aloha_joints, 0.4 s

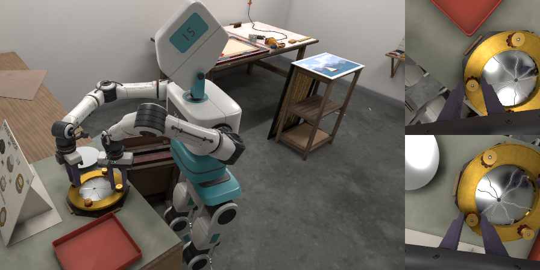R joints 90 20 -95 71 -89 86 -150, 553 -112 81, 0 0 -100, -35 94 0, 37. L joints 123 -3 -130 98 126 -50 141, 394 -15 80, 0 0 -100, 91 -42 0, 37. Torso joints 382. Base. Camera 533 903 969, -41 -72 -56, -89 45 7
[2.138, -0.046, -2.277, 1.715, 2.193, -0.880, 2.457, 0.29, 1.564, 0.353, -1.650, 1.232, -1.547, 1.493, -2.622, 0.29, 0.382, 0.000, 0.000, 0.000]

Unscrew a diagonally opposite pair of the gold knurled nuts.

[2.091, -0.007, -2.223, 1.717, 2.113, -0.933, 2.176, 0.29, 1.564, 0.354, -1.648, 1.231, -1.547, 1.493, -2.301, 0.29, 0.382, 0.000, 0.000, 0.000]
